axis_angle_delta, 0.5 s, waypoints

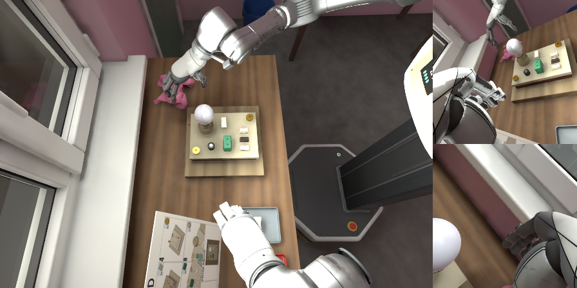R 684 -174 171, 1 0 -100, 92 38 1, 92, tips 10 -3 134, 25 105 136, 6 105 135, -11 106 131. L 532 268 286, 0 0 -100, -50 87 0, 104, tips 9 10 133, 25 -112 135, 6 -113 135, -11 -113 131. Base. Camera 578 290 871, 2 -37 -93, -100 0 -3

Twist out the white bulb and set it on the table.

right position: -5.0 7.8 5.6; rotation: 0.14 0.69 0.71 0.8; gripper: 10.4; thumb: -0.1 -0.6 -0.1; index: 0.0 0.7 -0.1; middle: 0.0 0.8 0.0; ring: 0.0 0.7 0.0
left position: 0.0 0.1 0.0
base: 0.0 0.0 0.0
